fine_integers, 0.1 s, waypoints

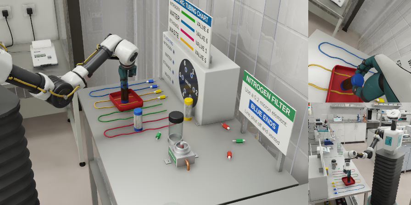R 616 -119 91, 0 0 -100, 67 74 0, 25, tips 15 28 124, 24 68 125, 7 68 125, -10 42 56, -22 42 51. Base. Camera -372 -1217 865, 63 59 -51, 68 -73 0
61614,-11859,9125,-11271,-29313,-61,2532,1504,2768,12387,2418,6766,12517,691,6833,12485,-1030,4192,5634,-2181,4173,5101,0,0,0

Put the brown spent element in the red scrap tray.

61575,-11844,8959,-11278,-29319,-28,3202,1528,2325,12392,2416,7185,12524,744,7332,12486,-1052,4213,5620,-2140,4174,5085,13,64,1
